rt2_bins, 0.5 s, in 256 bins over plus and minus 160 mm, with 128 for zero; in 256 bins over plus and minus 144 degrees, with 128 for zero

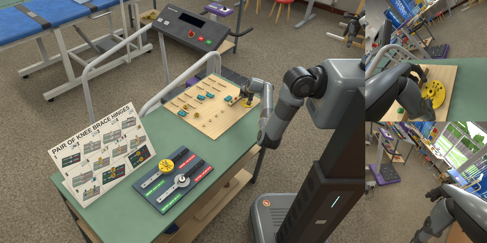R 472 -154 445, 0 -1 -100, 94 -34 0, 96, tips 17 -13 122, 29 106 123, 6 107 125, -18 107 121. L 491 282 37, 0 0 -100, -100 -9 0, 25, tips 17 -17 108, 27 -75 110, 6 -43 74, -13 -40 66. Base. Camera -824 679 1142, 72 -1 -70, -1 -100 0

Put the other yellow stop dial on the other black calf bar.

0 128 128 128 128 128 128 0 128 128 128 128 128 128 128 128 128 128 128 128 129 127 126 128 128 128 196 128 126 128 127 130 128 128 128 128 128 128 128 128 128 128
